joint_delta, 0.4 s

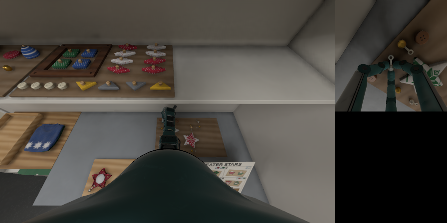R joints 1 28 49 15 -39 157, 589 7 24, 0 0 -100, -97 -23 0, 13, tips 0 -14 152, 13 7 153, -14 8 152. Torso joints 795. Base. Camera 102 0 878, 56 0 -83, 1 -100 0

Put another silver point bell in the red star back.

R500488553489460515487t500508496i489494494m511494494 B500500500
